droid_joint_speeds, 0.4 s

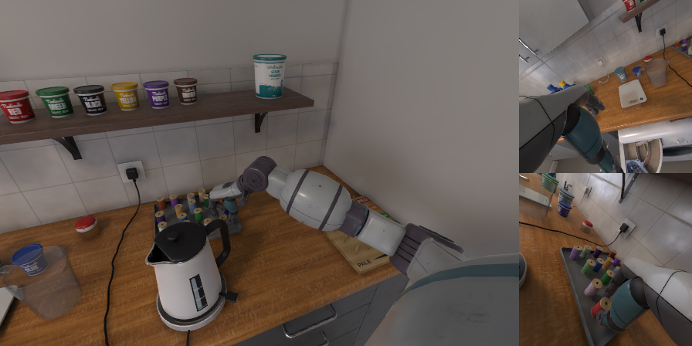R joints 34 53 -21 103 58 -60 0, 697 -366 53, 9 4 -99, 91 40 10, 13, tips 21 34 153, 24 80 155, 9 55 93. L joints 9 66 35 134 72 -98 29, 447 455 326, 0 0 -100, -100 0 0, 119, tips 21 14 152, 30 -130 154, 6 -130 154. Torso joints 552. Base. Head -39 32. Camera 120 -57 630, 66 -54 -52, -64 -77 0

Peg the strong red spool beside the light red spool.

[0.08, 0.13, 0.09, 0.12, 0.12, -0.17, 0.10, 1.00, 0.002, 0.022, -0.005, 0.003, -0.018, -0.004, 0.000, -0.002, -0.015, 0.00, 0.00, 0.00, 0.00, 0.00, 0.00, 0.00, 0.00, 0.000, 0.000, 0.000, 0.000, 0.000, 0.000, 0.000, 0.000, 0.000, 0.000, 0.000, 0.000, 0.000, 0.00, 0.00]
